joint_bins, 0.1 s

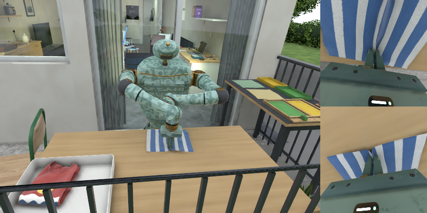R joints 116 3 -113 76 -99 85 45, 558 12 794, -1 0 -100, -2 -100 0, 6. L joints 107 16 -99 116 115 -98 130, 410 13 795, 2 0 -100, -2 -100 0, 6. Torso joints 176. Base. Camera 1443 -123 1461, -90 7 -43, 6 100 4

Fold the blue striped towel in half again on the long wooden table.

128 128 128 129 128 128 129 0 128 128 128 128 128 128 128 16 128 128 128 128
